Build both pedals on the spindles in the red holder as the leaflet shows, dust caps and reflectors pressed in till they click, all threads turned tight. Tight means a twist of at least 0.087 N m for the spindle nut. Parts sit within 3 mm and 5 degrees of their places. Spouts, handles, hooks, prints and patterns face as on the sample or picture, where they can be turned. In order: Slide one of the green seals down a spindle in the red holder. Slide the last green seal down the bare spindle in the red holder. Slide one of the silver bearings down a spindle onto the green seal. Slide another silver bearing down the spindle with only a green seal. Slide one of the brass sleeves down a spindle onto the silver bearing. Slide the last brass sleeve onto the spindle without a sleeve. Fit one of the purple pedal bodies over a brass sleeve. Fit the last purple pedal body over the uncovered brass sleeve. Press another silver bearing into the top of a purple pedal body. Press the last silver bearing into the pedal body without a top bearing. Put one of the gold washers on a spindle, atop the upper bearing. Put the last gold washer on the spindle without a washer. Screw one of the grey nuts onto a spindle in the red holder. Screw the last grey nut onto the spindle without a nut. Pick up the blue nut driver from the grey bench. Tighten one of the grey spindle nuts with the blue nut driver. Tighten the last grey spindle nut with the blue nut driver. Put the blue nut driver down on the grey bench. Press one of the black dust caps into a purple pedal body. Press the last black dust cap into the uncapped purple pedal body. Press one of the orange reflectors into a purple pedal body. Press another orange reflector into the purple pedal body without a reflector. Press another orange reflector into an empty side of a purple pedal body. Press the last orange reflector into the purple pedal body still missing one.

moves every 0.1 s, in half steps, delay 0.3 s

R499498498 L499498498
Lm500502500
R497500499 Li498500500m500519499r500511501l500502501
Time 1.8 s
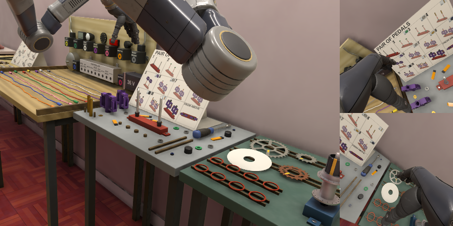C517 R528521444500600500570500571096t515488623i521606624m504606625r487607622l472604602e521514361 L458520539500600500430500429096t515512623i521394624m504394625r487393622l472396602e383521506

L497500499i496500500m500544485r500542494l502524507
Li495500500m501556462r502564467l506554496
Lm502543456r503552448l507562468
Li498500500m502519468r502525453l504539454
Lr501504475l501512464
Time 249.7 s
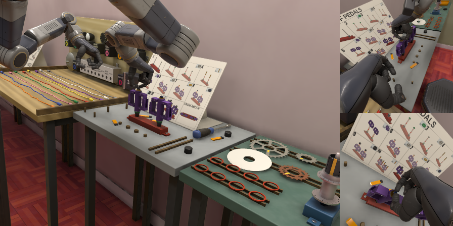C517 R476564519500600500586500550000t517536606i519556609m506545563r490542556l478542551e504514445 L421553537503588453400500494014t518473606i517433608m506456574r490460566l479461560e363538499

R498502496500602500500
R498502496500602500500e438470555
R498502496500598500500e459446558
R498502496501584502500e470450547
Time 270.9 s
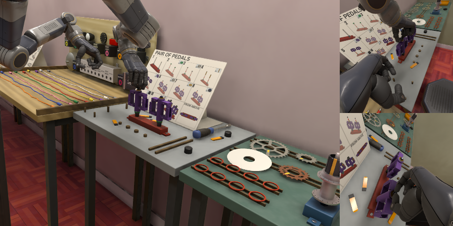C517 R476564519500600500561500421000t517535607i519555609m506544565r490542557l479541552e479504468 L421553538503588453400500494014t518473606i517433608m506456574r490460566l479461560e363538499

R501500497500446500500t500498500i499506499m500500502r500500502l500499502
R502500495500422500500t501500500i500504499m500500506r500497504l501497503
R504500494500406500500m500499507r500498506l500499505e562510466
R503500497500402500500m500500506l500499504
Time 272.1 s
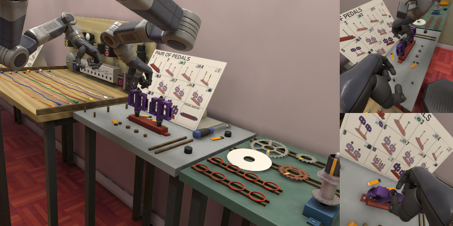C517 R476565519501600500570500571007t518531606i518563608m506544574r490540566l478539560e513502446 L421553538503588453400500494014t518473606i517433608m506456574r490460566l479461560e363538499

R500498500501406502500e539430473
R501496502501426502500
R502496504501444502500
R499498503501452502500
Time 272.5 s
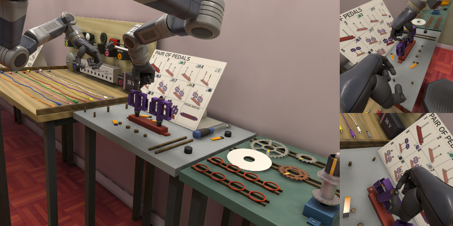C517 R476565519501600499503501600007t518531606i518563608m506544574r490540566l478539560e524490436 L421553538503588453400500494014t518473606i517433608m506456574r490460566l479461560e363538499

R500496500500454500500
R501496502500456500500
R499498503500458500500
R497498499500458500500e502560478
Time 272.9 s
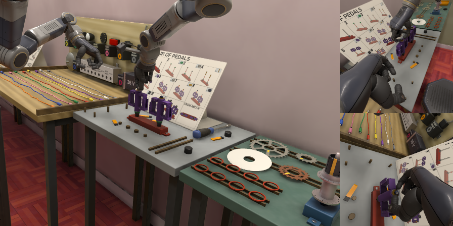C517 R476565519501600499464501593007t518531606i518563608m506544574r490540566l478539560e526477439 L421553538503588453400500494014t518473606i517433608m506456574r490460566l479461560e363538499

R498498496501458502500e498576475
R498498496501454502500e488578486
R497500497500436500500e472578505
R497500497499416498500
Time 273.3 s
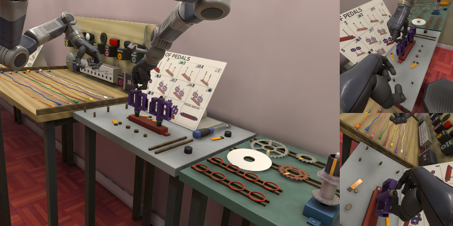C517 R476565520500600500437500578007t518531606i518563608m506544574r490540566l478539560e525486436 L421553538503588453400500494014t518473606i517433608m506456574r490460566l479461560e363538499

R497500497500406500500
R497500499500402500500t500502500i500497500
R497500497502412499500t499505500i500495500e443486582
R497498497502430499500
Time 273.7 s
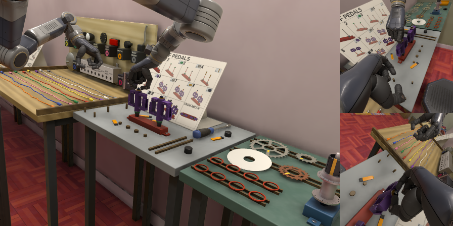C517 R476565520500600499405500531007t518531606i518563608m506544574r490540566l478539560e518497443 L421553538503588453400500494014t518473606i517433608m506456574r490460566l479461560e363538499

R500496496500458500500t500503500i501495500
R500498496500484500500i501495500
Rt501496500i501495500
Rt500499499i500498499
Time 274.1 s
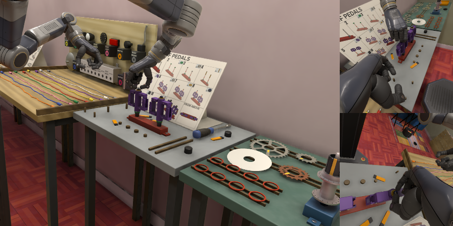C517 R475565520500600500402500480000t517535607i518558608m506544574r490540566l478539560e508494456 L421553538503588453400500494014t518473606i517433608m506456574r490460566l479461560e363538499

Rt500502498i500496497m500500499r500500499l501500499
R503500497t500504498m500500498r500500498l501500498
Ri501496498m500500497
R503500497500502500500t501504499i501495498r500501498l500501498
R503500497500522500500t500504498i501494497m500500498
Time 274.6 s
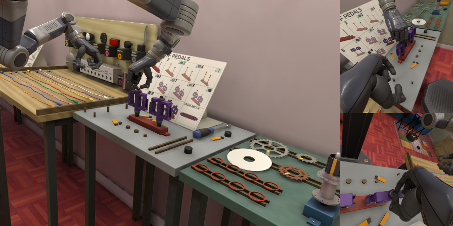C517 R475565520500600500402500478000t518535606i519556608m506544573r490540565l479539559e507494456 L421553538503588453400500494014t518473606i517433608m506456574r490460566l479461560e363538499

R503500497500550500500t500505498r500501498l500501498e539510458
R505500496500574500500i501493496m500500498
R505502496500592500500t501506497e557510418
R505502496502596499500t501507497i501492496
R505500496502592499500t501508496i502491495r500500499
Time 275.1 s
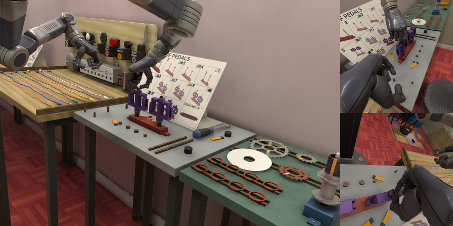C517 R475565520500600500400500503000t517535606i519556608m507544571r490541563l479540557e514496448 L421553538503588453400500494014t518473606i517433608m506456574r490460566l479461560e363538499

R505500496500582500500m500500499l500500499e531476459
R504502494501572502500t501509495i502490494
R503502492501566502500e514486481
R501502493500564500500e501526476
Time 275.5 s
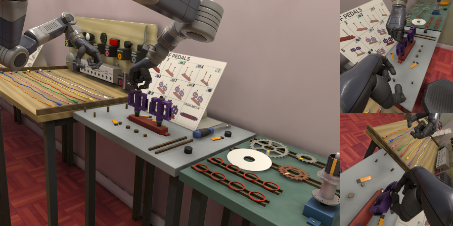C517 R476565520501600500425501566000t517535606i519556608m507544569r490541562l479540556e524494434 L421553538503588453400500494014t518473606i517433608m506456574r490460566l479461560e363538499

R501502493500566500500t501510494i502488493m500500499r499501499e489550479
R501502493500568500500
R500502494500574500500t502511494i502487492m500500499l500500499
R497502493502588499500
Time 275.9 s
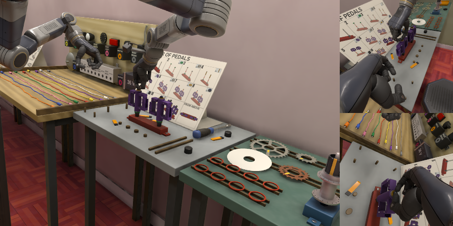C517 R476565520501600499465501594000t517535606i519556608m507544568r490541561l478540555e524497430 L421553538503588453400500494014t518473606i517433608m506456574r490460566l479461560e363538499

R497500493502598499500t502513493i499487491m500500499r500500499e447564528
R500500494502602499500e440548548
R500502494500602500500t502514492i503485491r500500499l501501499
R500502494500602500500e428526568
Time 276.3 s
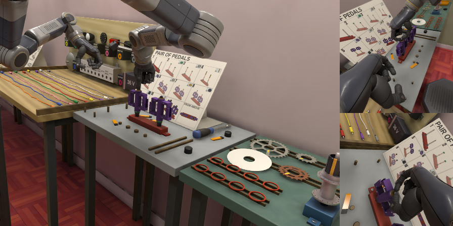C517 R476565520500600500525500597000t517535606i519556608m507544567r490542560l478540554e516510432 L421553538503588453400500494014t518473606i517433608m506456574r490460566l479461560e363538499

R498502494500604500500t502515491i503484490m500501499r500501499e431504576
R498502496500604500500
R497502497500602500500t502517490i503484489m500501499r500500499l500500499e425498565
R497502497500602500500
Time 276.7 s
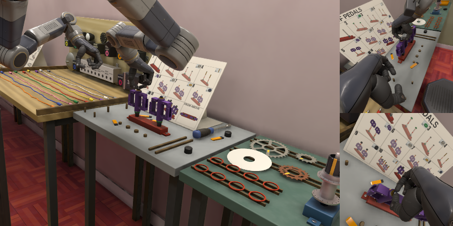C517 R476565519500600500585500553000t518535606i519555608m507544567r490542559l479541553e502515446 L421553538503588453400500494014t518473606i517433608m506456574r490460566l479461560e363538499

R497502497500602500500t503518489i503483488m500500499r500500499
R497502497500602500500e444460558
R497502497500594500500t504519488i504482487m500500499r500501499e465440557
R497502499500578500500
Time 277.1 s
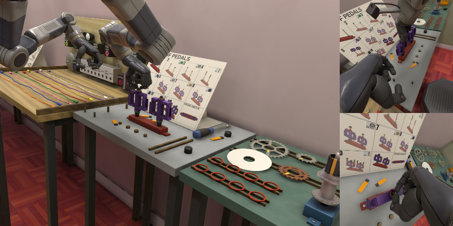C517 R476565519500600500598500479000t516535606i519555608m507545566r490542558l478541553e486514458 L421553537503588453400500494014t518473606i517433608m506456574r490460566l479461560e363538499

R497500499500554500500t503512494i502489493e472472527
R497498499500526500500t501501500i501499500r500499500
Rt500498500i500501500
Rt500497501i500503500
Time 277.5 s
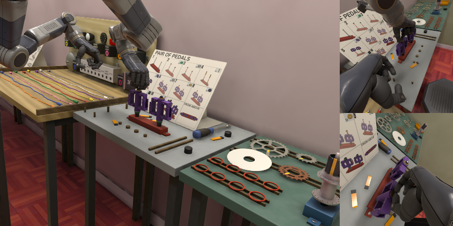C517 R476565519500600500566500425000t516535606i519555608m507545565r490543558l478541552e479505467 L421553538503588453400500494014t518473606i517433608m506456574r490460566l479461560e363538499

R499498498502488499500t500495500i500504500
R501500497502466499500i500507500m500499502r500500502l500500501
R502500495500440500500t501499499i500505499m500499505r500499504l501498503e537510480
R502500495500416500500i499503499m500500506
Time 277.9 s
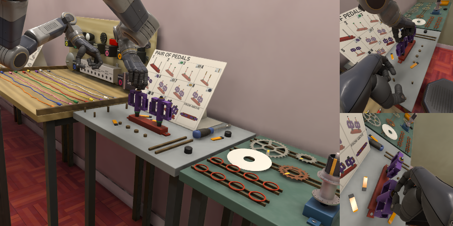C517 R475565519500600500562500421003t516533607i519557608m507545565r490542558l478541552e479505468 L421553538503588453400500494014t518473606i517433608m506456574r490460566l479461560e363538499

R502500495500404500500t501501500m500500506r500500504l501498503
R501500497500400500500m500500505r500501503l500499503e568502461
R502498499500400500500r500500502l500500502
R502498499500400500500r500500502l500500502e574488453
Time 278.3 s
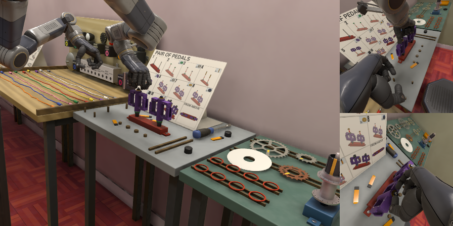C517 R476565519500600500592500462007t517531606i518563608m507544570r490541561l479539555e490508461 L421553538503588453400500494014t518473606i517433608m506456574r490460566l479461560e363538499

R501498497500400500500
R501498497500400500500r500500502l500500502e574472444
R499500498500400500500r500499501
R500500500500400500500r500499501e565460441
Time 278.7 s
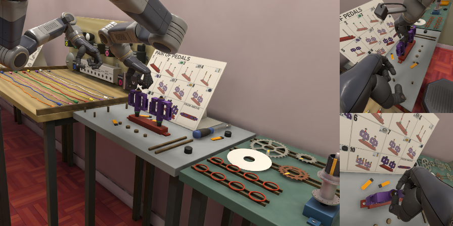C517 R476565519500600500593500536007t517531606i518563608m507544574r490541564l479539558e506505450 L421553538503588453400500494014t518473606i517433608m506456574r490460566l479461560e363538499

R500498500498400501500
R500498500498400501500e549438461
R500498500501410502500
R501496502501432502500e520434501
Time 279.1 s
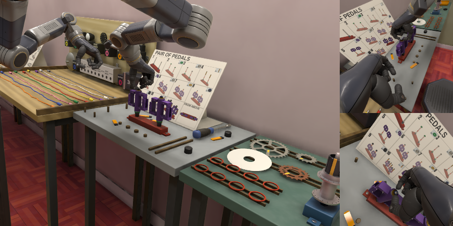C517 R476565519501600500542500591007t517531606i518563608m507544574r490540566l478539560e520497438 L421553538503588453400500494014t518473606i517433608m506456574r490460566l479461560e363538499

R501496502501448502500
R499496503501454502500
R501498502501456502500
R501498502500456500500
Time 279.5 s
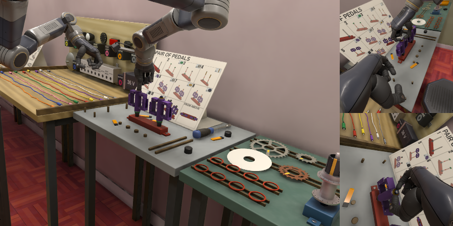C517 R476565519501600499483501598007t517531606i518563608m507544574r490540566l478539560e526483436 L421553538503588453400500494014t518473606i517433608m506456574r490460566l479461560e363538499

R498498501502456499500
R496498500500456500500e499562481
R498498496500456500500e494578479
R498498496500448500500e480584489
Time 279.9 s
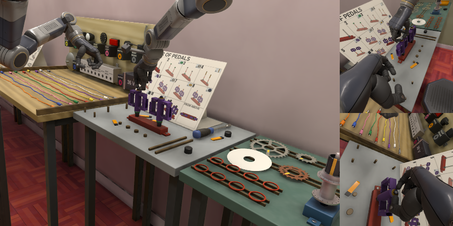C517 R477565520501600500451501587007t517531606i518563608m507544574r490540566l478539560e526479438 L421553538503588453400500494014t518473606i517433608m506456574r490460566l479461560e363538499

R499500498500428500500
R497500497500412500500
R495500498500404500500
R495500498500404500500t500505500i500495500
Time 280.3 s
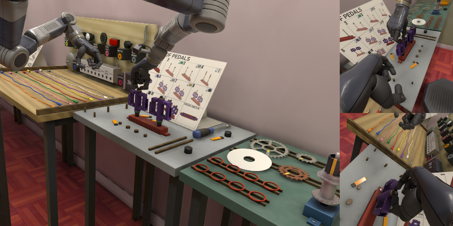C517 R476565520501600500422501563007t517531606i518563608m507544574r490540566l478539560e522495437 L421553537503588453400500494014t518473606i517433608m506456574r490460566l479461560e363538499

R497498497500418500500
R498496496500440500500
R500498496500468500500i500495500e472486533
Rt500496500i500495500
